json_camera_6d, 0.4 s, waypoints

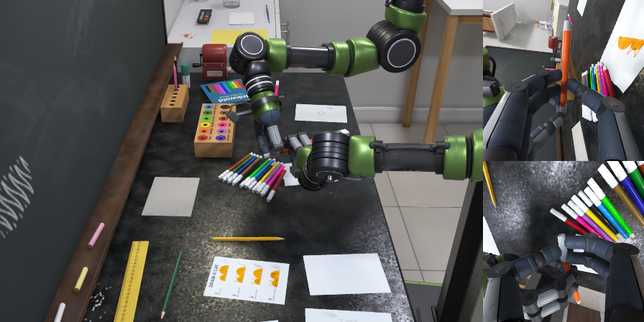R 71 -9 1207, 17 91 38, -26 -33 91, 3, tips 0 -10 129, 12 9 130, -12 10 129. L 115 -29 1214, -25 -38 89, 11 91 41, 3, tips 0 12 144, 12 -9 145, -12 -7 145. Base. Camera 734, -2 -84 -54
{"right": {"position": [0.071, -0.009, 1.207], "rotation": [-0.951, 0.252, -0.178, -0.257, -0.328, 0.909], "gripper": 0.003, "thumb": [0.000, -0.010, 0.129], "index": [0.012, 0.009, 0.130], "middle": [-0.012, 0.010, 0.129]}, "left": {"position": [0.115, -0.029, 1.214], "rotation": [0.962, -0.199, 0.188, 0.107, 0.905, 0.411], "gripper": 0.003, "thumb": [0.000, 0.012, 0.144], "index": [0.012, -0.009, 0.145], "middle": [-0.012, -0.007, 0.145]}, "base": [0.000, 0.000, 0.000]}

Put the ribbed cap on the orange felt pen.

{"right": {"position": [0.070, -0.009, 1.207], "rotation": [-0.951, 0.252, -0.177, -0.256, -0.329, 0.909], "gripper": 0.000, "thumb": [0.000, 0.001, 0.122], "index": [0.012, -0.001, 0.124], "middle": [-0.012, -0.001, 0.123]}, "left": {"position": [0.115, -0.026, 1.208], "rotation": [0.979, -0.171, 0.108, 0.110, 0.900, 0.422], "gripper": 0.000, "thumb": [0.000, -0.006, 0.136], "index": [0.012, 0.006, 0.138], "middle": [-0.012, 0.011, 0.136]}, "base": [0.000, 0.000, 0.000]}
